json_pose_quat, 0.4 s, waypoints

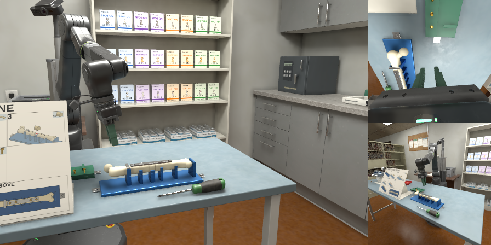R 592 162 965, -1 19 -98, -100 -9 -1, 23. Base. Camera 1522 51 1227, -91 35 -21, 36 93 1
{"arm": {"position": [0.592, 0.162, 0.965], "rotation": [0.066, -0.736, 0.670, 0.068], "gripper": 0.023}, "base": [0.000, 0.000, 0.000]}

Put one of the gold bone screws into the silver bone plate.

{"arm": {"position": [0.561, 0.082, 0.936], "rotation": [0.021, -0.765, 0.643, 0.023], "gripper": 0.019}}
